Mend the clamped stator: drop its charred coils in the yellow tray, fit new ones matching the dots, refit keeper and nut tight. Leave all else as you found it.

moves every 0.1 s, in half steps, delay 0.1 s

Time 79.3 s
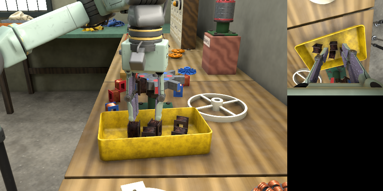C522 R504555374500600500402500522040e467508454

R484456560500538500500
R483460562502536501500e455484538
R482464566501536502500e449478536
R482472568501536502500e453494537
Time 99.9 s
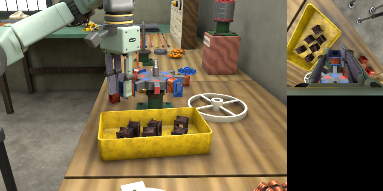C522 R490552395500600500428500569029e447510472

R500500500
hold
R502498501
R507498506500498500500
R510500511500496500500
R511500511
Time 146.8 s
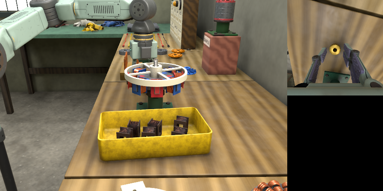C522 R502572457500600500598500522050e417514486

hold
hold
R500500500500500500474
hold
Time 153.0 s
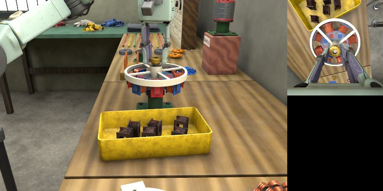C522 R511538417500600500409500541034e445504472

R499502498500606500500e500500500
R499502498499606502500e502500499
R499502498500608500500e499494498
R499502498500606500500e500500500
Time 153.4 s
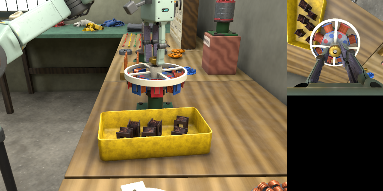C522 R512538417500600500465500594034e445504472

R499502498500602500500
R499502498500582500500
R498502499502558501500
R498502499500532500500
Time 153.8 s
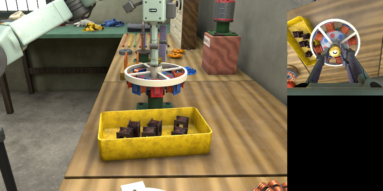C522 R512538417500600500529500596034e446506472

hold
hold
R498502499502500501510
R498502499502500501509
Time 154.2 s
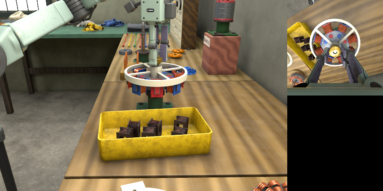C522 R512538417501600500538500593034e447508472

hold
hold
R500500500500492500500
R500500500500452500500e490482499
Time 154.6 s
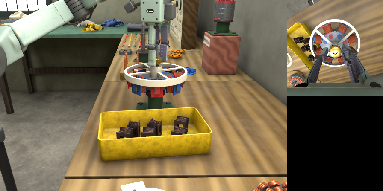C522 R511538417500600501537499593043e447508472

R500500500498410499500
R500498500498392499500e479458494
R500498500500388500500
R500498500500388500500
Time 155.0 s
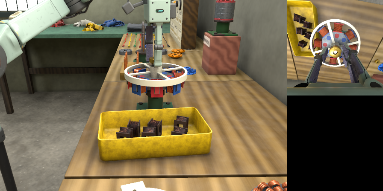C522 R511538417500600500475500597043e444502471

R500500500500388500500
R500500500500388500500e493484496
R500500500500386500500e496494499
R500500500498388499500e499502502
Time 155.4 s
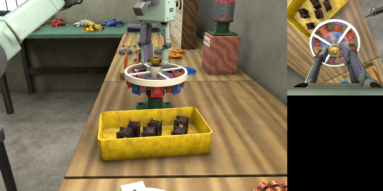C522 R511538417500600500412500547043e441495470

R500500500501386498500e501504502
R500500500500388500500e500500500
R500500500500386500500e502504501
R500498500500386500500e498498499
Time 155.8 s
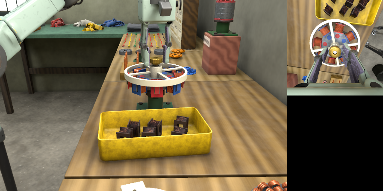C522 R511538417500600500406500467043e440495470

R500500500500386500500e500500500
R500500500500388500500e498498499
R500500500500386500500e501504502
R500500500500384500500e498496499
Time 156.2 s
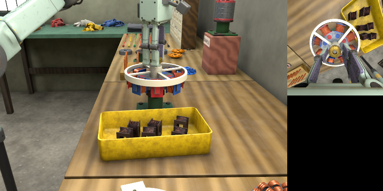C522 R511538417500600500461500408043e440495470

R500500500500388500500e498498499
R500500500500386500500e502504501
R500500500500384500500e500502500
R500500500500388500500e502504501
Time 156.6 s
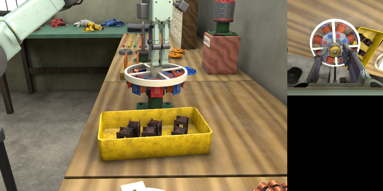C522 R511538417500600500541500409043e440495470

R500498500500386500500e499494498
R500500500500384500500e502500501
R500500500500386500500e500498500
R500500500500386500500e502504501
